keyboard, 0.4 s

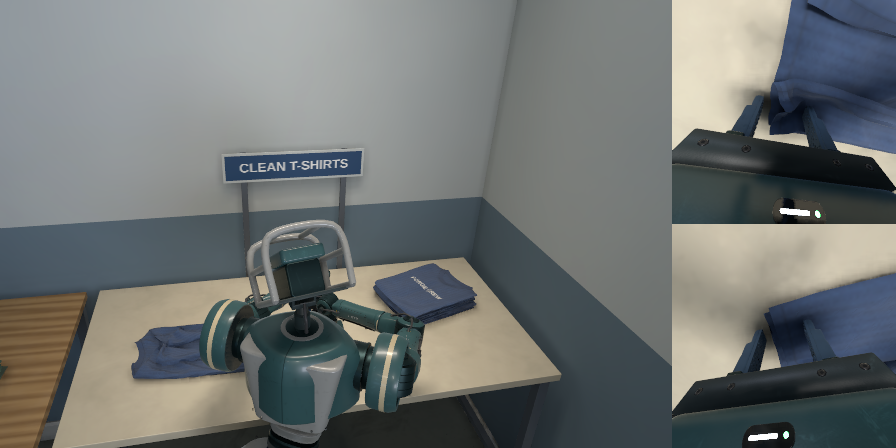R 5 1229 1394, -1 100 0, -98 -1 -18, 53. L -25 1228 1573, -1 100 4, -98 0 -19, 56. Base. Camera 2045, 2 46 89, 100 -3 0

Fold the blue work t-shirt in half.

R> x6 L> f2 x11
